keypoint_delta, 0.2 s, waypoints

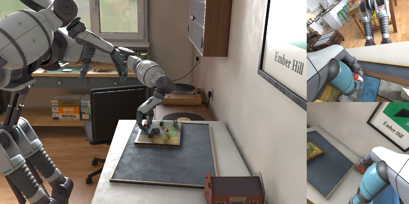R -179 267 1064, 1 100 1, 99 -1 10, 119, tips 21 -14 152, 30 130 154, 6 130 155. L -38 668 1555, 0 100 0, 80 0 60, 10, tips 22 -43 153, 34 -72 154, 9 -74 154. Camera 716, 0 32 95, 100 -1 0

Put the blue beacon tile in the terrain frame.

R500500500t500500500i500500500m500500500 L500499500492500494508500506t500497499i500501499m500501499
